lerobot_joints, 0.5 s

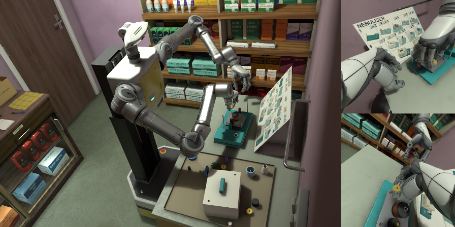R joints 59 19 -61 111 57 -70 12, 504 159 83, 0 0 -100, 15 99 0, 17, tips 16 34 134, 25 67 135, 6 66 135, -11 46 60. L joints 26 89 -47 132 58 -26 51, 529 301 108, -1 -38 -93, -94 31 -11, 32, tips 15 -27 134, 25 -74 136, 7 -75 135, -11 -43 71. Torso joints 665. Base. Camera 832 -1061 1168, -39 65 -65, 91 37 -18
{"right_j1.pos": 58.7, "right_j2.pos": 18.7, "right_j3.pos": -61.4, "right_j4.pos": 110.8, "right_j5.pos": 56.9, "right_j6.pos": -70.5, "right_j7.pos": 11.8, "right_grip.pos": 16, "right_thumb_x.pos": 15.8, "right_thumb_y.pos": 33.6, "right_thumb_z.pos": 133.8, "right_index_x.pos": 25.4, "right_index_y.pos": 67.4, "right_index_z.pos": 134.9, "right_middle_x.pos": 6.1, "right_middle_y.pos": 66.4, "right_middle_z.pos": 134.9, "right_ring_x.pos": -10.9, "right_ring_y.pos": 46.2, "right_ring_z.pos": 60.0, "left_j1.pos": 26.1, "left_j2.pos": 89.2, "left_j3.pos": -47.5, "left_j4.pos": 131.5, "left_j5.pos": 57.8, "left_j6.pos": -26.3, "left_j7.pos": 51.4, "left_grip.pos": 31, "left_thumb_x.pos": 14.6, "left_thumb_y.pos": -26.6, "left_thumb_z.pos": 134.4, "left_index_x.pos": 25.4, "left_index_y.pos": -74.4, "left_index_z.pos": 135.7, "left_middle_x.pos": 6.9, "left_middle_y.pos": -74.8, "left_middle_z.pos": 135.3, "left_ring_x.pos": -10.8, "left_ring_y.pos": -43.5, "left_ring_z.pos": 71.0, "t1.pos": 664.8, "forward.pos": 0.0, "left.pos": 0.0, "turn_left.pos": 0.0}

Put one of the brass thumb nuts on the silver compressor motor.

{"right_j1.pos": 57.4, "right_j2.pos": 18.1, "right_j3.pos": -62.7, "right_j4.pos": 109.5, "right_j5.pos": 55.5, "right_j6.pos": -69.0, "right_j7.pos": 10.8, "right_grip.pos": 2, "right_thumb_x.pos": 14.8, "right_thumb_y.pos": 44.6, "right_thumb_z.pos": 130.8, "right_index_x.pos": 24.7, "right_index_y.pos": 62.1, "right_index_z.pos": 133.4, "right_middle_x.pos": 5.9, "right_middle_y.pos": 60.9, "right_middle_z.pos": 132.9, "right_ring_x.pos": -10.9, "right_ring_y.pos": 46.0, "right_ring_z.pos": 60.3, "left_j1.pos": 26.1, "left_j2.pos": 89.2, "left_j3.pos": -47.5, "left_j4.pos": 131.5, "left_j5.pos": 57.8, "left_j6.pos": -26.2, "left_j7.pos": 51.4, "left_grip.pos": 30, "left_thumb_x.pos": 14.9, "left_thumb_y.pos": -27.2, "left_thumb_z.pos": 133.9, "left_index_x.pos": 26.2, "left_index_y.pos": -74.5, "left_index_z.pos": 135.4, "left_middle_x.pos": 6.9, "left_middle_y.pos": -75.1, "left_middle_z.pos": 134.8, "left_ring_x.pos": -10.8, "left_ring_y.pos": -43.5, "left_ring_z.pos": 71.0, "t1.pos": 664.8, "forward.pos": 0.0, "left.pos": 0.0, "turn_left.pos": 0.0}
